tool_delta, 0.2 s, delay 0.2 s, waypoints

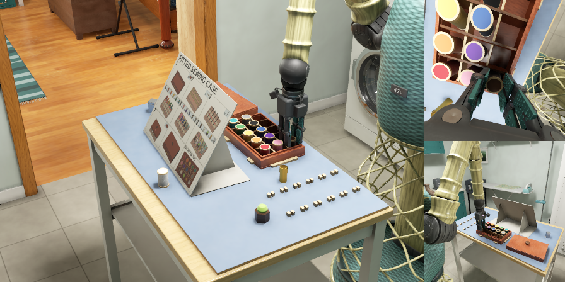R 221 963 1625, 0 100 0, 88 0 47, 30. Base. Camera 1032, -1 51 86, 100 3 0

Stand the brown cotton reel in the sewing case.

R500500501500500500506 B500500500
